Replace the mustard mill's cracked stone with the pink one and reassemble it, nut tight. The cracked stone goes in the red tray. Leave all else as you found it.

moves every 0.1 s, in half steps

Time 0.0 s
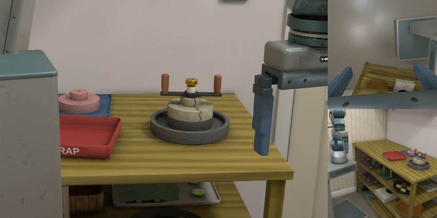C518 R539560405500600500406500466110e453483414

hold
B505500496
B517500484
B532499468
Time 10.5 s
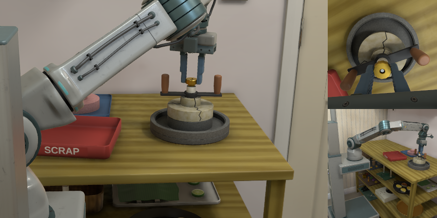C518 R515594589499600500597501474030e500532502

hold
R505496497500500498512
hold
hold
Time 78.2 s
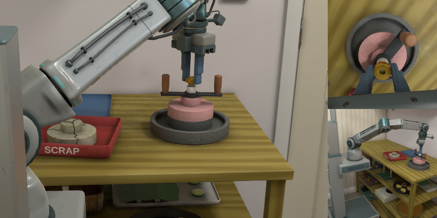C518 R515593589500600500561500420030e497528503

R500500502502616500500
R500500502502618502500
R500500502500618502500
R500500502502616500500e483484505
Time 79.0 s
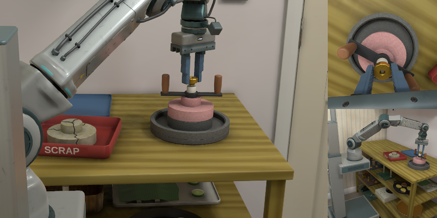C518 R515593589500600500421500439030e489521506

R502500502502616500500
R502500502502616502500
R502500502500616502500
R502500502500616502500
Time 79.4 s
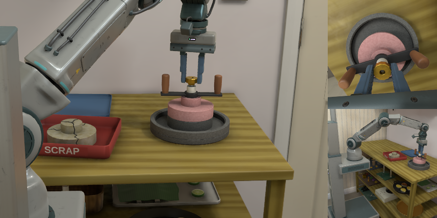C518 R515593589500600500402500518030e485519508

R502500502502616502500e483490507
R502502502502616500500
R502502502502616502500
R502502502502616502500
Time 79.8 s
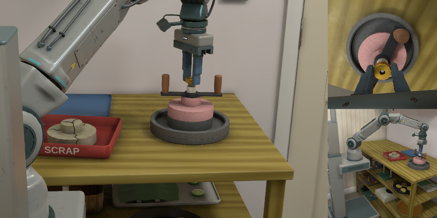C518 R515593589500600499447501585030e480516510

R502502502502616502500e485494508
R502502502500616502500
R502502500500616502500
R502502500502616500500
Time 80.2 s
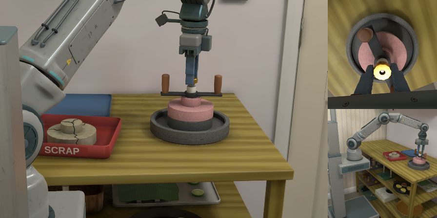C518 R515593589500600500537500593030e476515512

R502502500500616500500
R502502500500616502500e484498510
R502502500500616502500
R502502500500616502500
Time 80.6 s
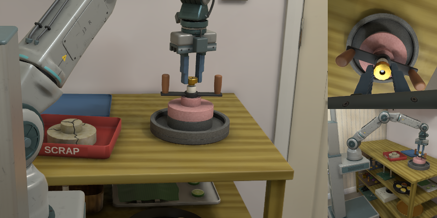C518 R515593589500600500594500535030e471514515

R502504500500614502500
R502504500500598502500
R502504500500574502500
R502502500500542502500
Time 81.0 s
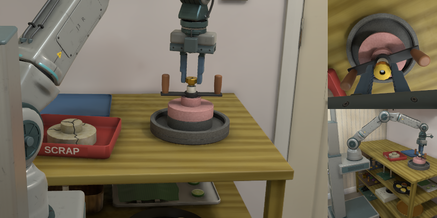C518 R515593589501600500596499473030e467514517

hold
hold
hold
R502504500500500502512
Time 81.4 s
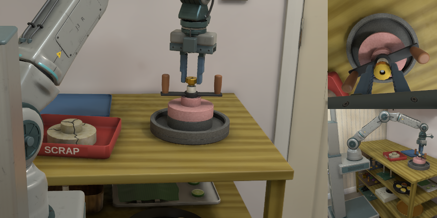C518 R515593589501600500595499470031e467514518

hold
hold
hold
R498498500502484500500e510498491
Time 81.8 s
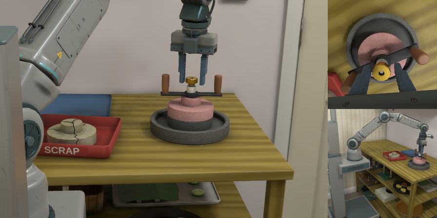C518 R516593589500600500595500470042e467515518

R500500500502458500500
R500500498500430500500
R500500500500406498500
R498498500500390498500
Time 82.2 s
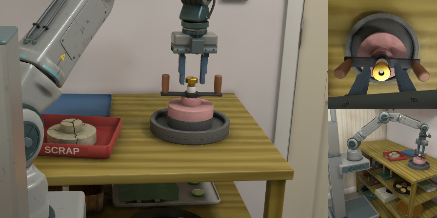C518 R516594589500600500597500525042e470515516

R500498500500384498500
R500498500500384500500e527502484
R500500500500384500500
R500500498502384500500
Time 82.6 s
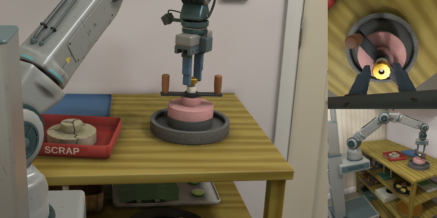C518 R516593589500600500546500589042e475515513

R498500500500384500500
R500500502500386500500
R500500500500386498500e524510488
R500500500502384498500
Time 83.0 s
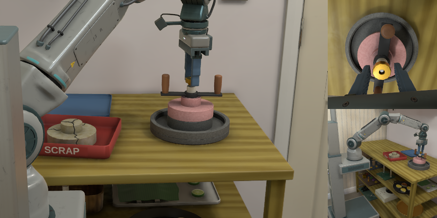C518 R515594589500600500476500597042e479516511

R500498500500384500500
R500498500500384500500
R500500500500384500500
R500500500500384498500
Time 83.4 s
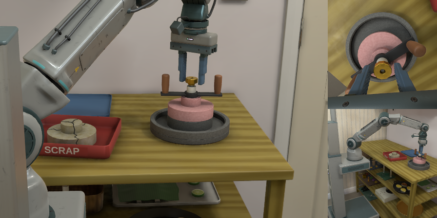C518 R515593589500600500407500537042e483518508

R500500500500384498500e524512488
R498500500500384500500
R500500498500386500500
R500500500500386500500
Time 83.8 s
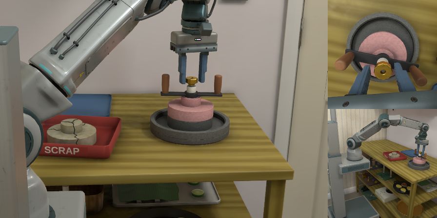C518 R515593589500600500406500466042e488520506

R498500502500384498500
R500500500500384498500e524516490
R500498500500384500500
R502500500500384500500
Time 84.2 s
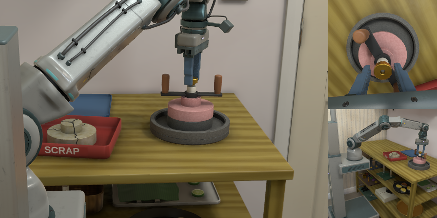C518 R515593589500600500462500408042e492524504

R500500500500384500500
R498500500500384500500
R500498500500384500500e519520493
R500500500500384500500
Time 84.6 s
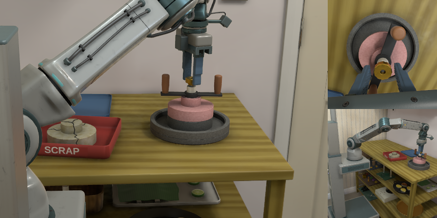C518 R515593590500600500552500415042e496527503

R500500500502386498500
R500500500502396498500
R500498500500414500500e512518498
R500500500500442500500
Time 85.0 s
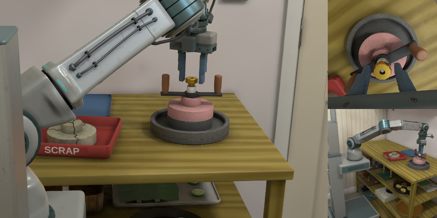C518 R515593590500600500595500467042e499530502

R500500500500472500500
hold
hold
hold
R500500500500502500460
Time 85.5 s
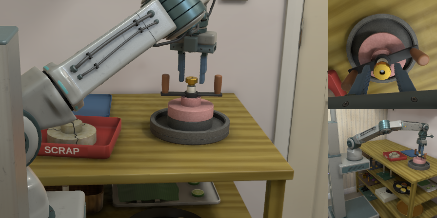C518 R515593590500600500597500474042e499531502

R500500500500500500460
R500500500500500500469
hold
R500500500500514500500
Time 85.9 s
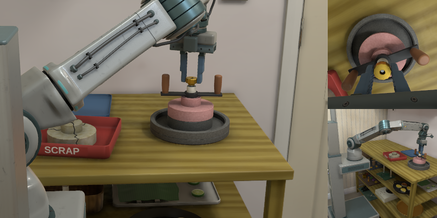C518 R515593590500600500597500474030e499531502

R500500500500540500500
R500500500500570500500
R500498500500596500500e489486504
R500498500500610502500
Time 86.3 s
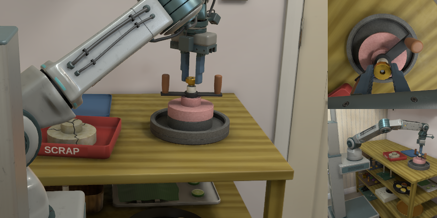C518 R515593589500600500575500434030e497529503

R500498500500614502500
R498498500500616502500
R498498500500616502500e483484505
R498500502500616502500
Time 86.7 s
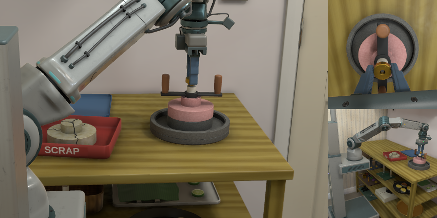C518 R515593589500600500502500400030e494525504

R498500502500616502500
R498500502502616502500
R498500502502616502500e485486506
R498500502500616502500
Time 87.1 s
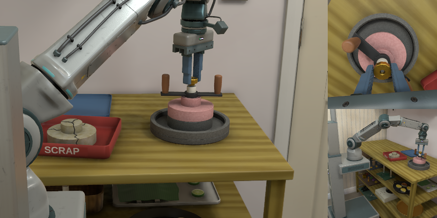C518 R515593589500600500427500431030e490522505

R500500502502616502500
R500500502502616502500
R500500502502616502500e483488507
R500500502502616502500
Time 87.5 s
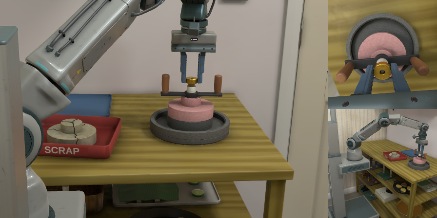C518 R515593589500600500400501508030e485519507

R500500502502614502500
R500500502502616502500
R500500502502616502500e484494510
R500500502502616502500
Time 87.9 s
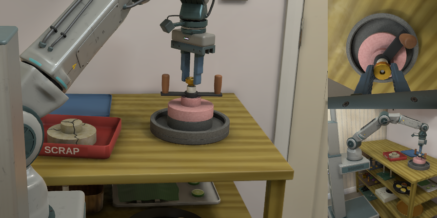C518 R515593589501600499439501579030e480516509

R500500502502616502500
R500500502502616502500
R500502500502616502500e484494510
R502502500502616502500
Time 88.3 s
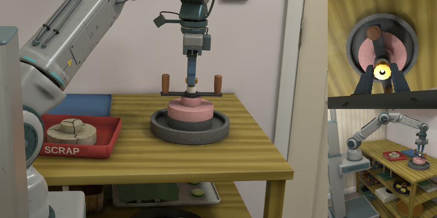C518 R515593589500600500507500600030e476515512

R500502500502616502500
R500502498500616502500
R500502498500616502500e484496510
R500502498500616502500
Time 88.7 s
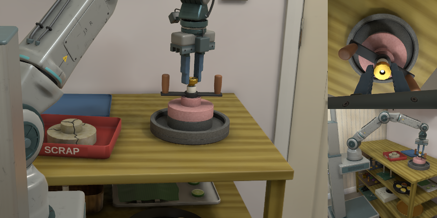C518 R515593589500600500585500553030e472514514

R500502498500616502500
R500504498500604502500
R498504498500586502500
R498504498500558502500
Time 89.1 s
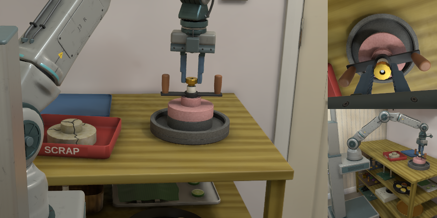C518 R515593589501600500599499489030e468514517

R498504498500526502500
hold
R499504496500500502500
hold
hold
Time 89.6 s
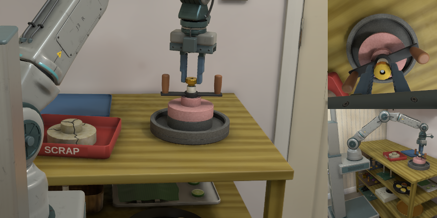C518 R516593589501600500595499470030e467514517

R498504498500498502512
hold
hold
hold
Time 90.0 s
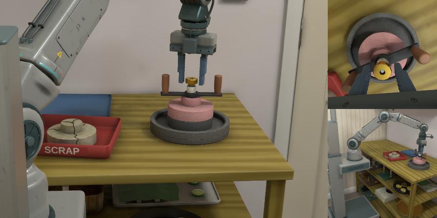C518 R515594589500600500595500470042e467514517

R500500500500486500500
R500500500500460500500
R500500500500430500500e518500487
R500500498502404500500
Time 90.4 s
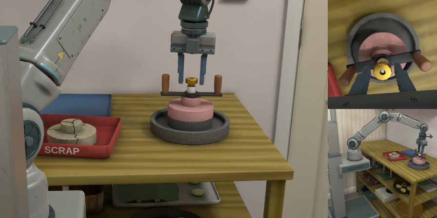C518 R515594589500600500600500497042e469514516

R500500498502390500500
R500498500500386498500
R500498502500384498500
R500500500500384500500e525506486
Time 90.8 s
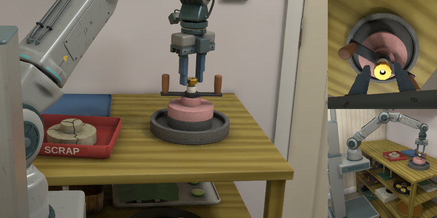C518 R515593589500600500571500570042e473514514

R500500500500384500500
R500500500502384500500
R498500500502384500500
R500500500500386498500
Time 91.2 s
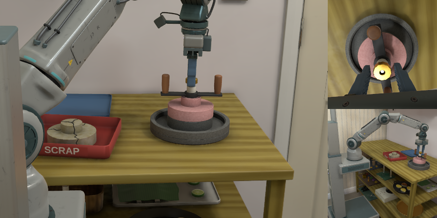C518 R515594589500600500496500600042e478515511

R500500500500386498500e524510488
R500500500500384500500
R500498500500384500500
R500498500500384498500
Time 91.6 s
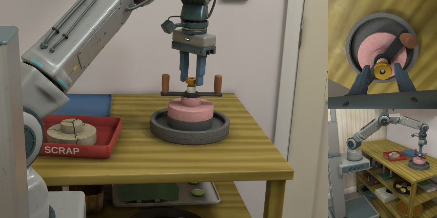C518 R515593589500600500423500564042e482517508

R498500500500384498500e524510488
R500500500500384500500
R502500500500384500500
R500500502500384500500
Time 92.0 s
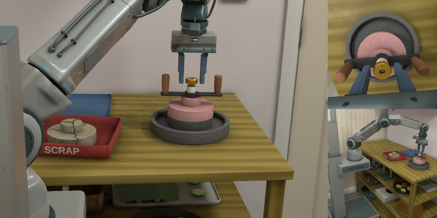C518 R515594589500600500401500486042e487520506

R500500500500384498500
R500500500500384498500e524516490
R500500500500386500500
R500500500500386500500
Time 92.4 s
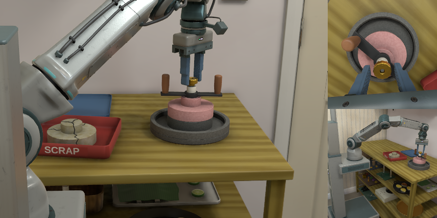C518 R515593589500600500436500423042e491523505

R500500500500384500500
R498500500500384498500
R500500500500384500500e520520491
R500500500500384500500
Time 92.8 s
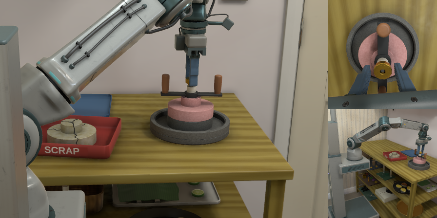C518 R515594589500600500513500401042e495526503

R500500500500384500500
R500500500500384498500
R500500500500396500500e517522495
R500500500500414500500
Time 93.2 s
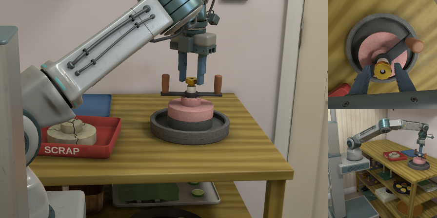C518 R515594589500600500586500450042e498530503

R500500500500442500500
R500498500500472500500
R500500500
hold
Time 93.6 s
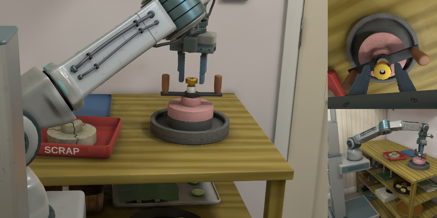C518 R515594590500600500597500474042e499532502

hold
R500498500500502500460
R500498500500502500460
R500500500500500500469
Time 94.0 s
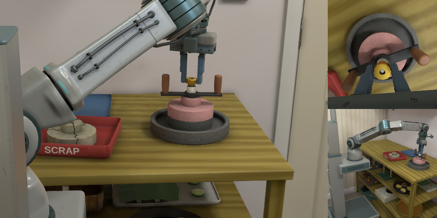C518 R515594589500600500596500474030e499532502

hold
R500498500500514500500
R500498500500540500500
R500498500500570500500
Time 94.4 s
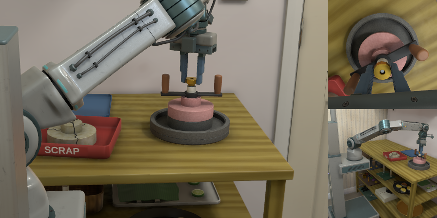C518 R515594589500600500593500462030e499531502

R500498500500596500500e490486500
R498498500500610500500
R498498500500614500500
R498498500500616500500
